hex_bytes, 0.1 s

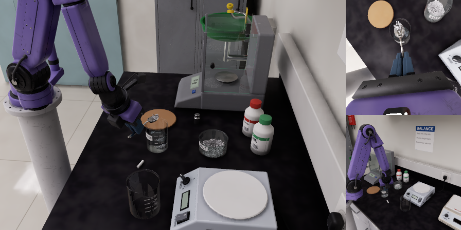R -106 546 756, 27 87 41, 84 0 -55, 7. Camera 686, 0 56 83, 100 1 0

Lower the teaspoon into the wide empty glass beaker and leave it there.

800800800800800800FFF
